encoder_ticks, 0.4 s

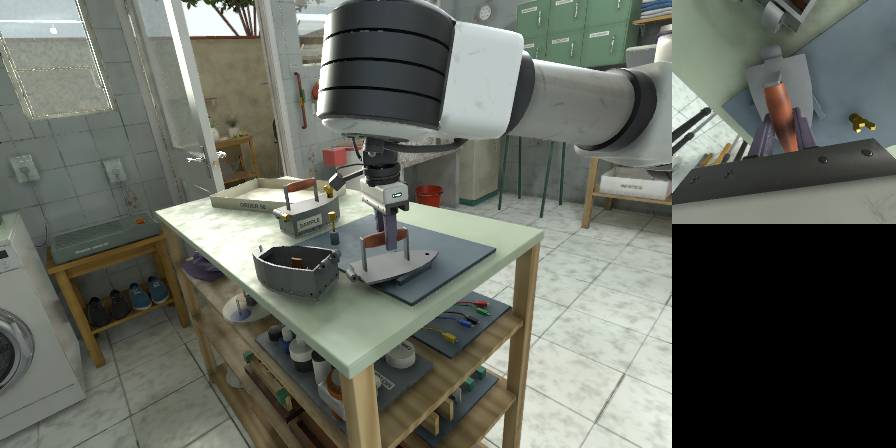R joints -56 105 96 120 79 78 61, 659 -25 78, -1 0 -100, 84 -54 -1, 25. Torso joints 681. Base. Camera 313 513 365, 62 -70 -35, -77 -62 -11
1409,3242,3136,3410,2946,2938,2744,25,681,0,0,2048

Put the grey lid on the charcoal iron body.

1396,3280,3072,3424,2889,2969,2729,0,681,0,0,2048
